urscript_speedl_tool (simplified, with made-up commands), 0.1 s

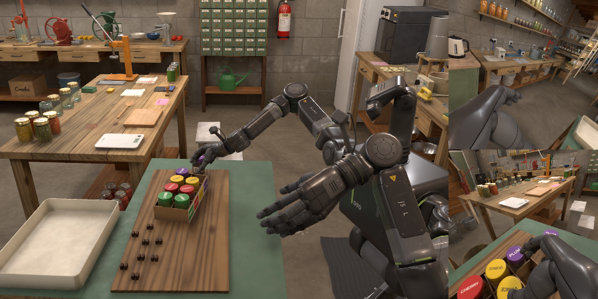R -113 723 1349, -63 75 -21, -31 0 95, 68, tips 15 5 125, 24 88 126, 6 88 125, -10 40 66, -22 39 59. L 100 426 637, -73 59 34, 46 5 89, 96, tips 15 12 123, 21 -106 124, 4 -106 125, -13 -107 122, -28 -104 102. Base. Camera 871, 0 43 90, 100 0 0

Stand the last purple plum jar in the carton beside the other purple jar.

right: speedl(in_tool([-0.090, 0.184, -0.072, -0.28, 0.03, 0.29]), a=5)
right: rq_move(74)
right: set_thumb([0.000, 0.000, 0.000])
right: set_index([0.000, 0.000, 0.000])
right: set_middle([0.000, 0.000, 0.000])
right: set_ring([0.000, 0.000, 0.000])
right: set_little([0.000, 0.000, 0.000])
left: speedl(in_tool([0.000, 0.000, 0.000, 0.00, 0.00, 0.00]), a=5)
left: rq_move(0)
left: set_thumb([0.000, 0.000, 0.000])
left: set_index([0.000, 0.000, 0.000])
left: set_middle([0.000, 0.000, 0.000])
left: set_ring([0.000, 0.000, 0.000])
left: set_little([0.000, 0.000, 0.000])
set_base([0.000, 0.000, 0.00])
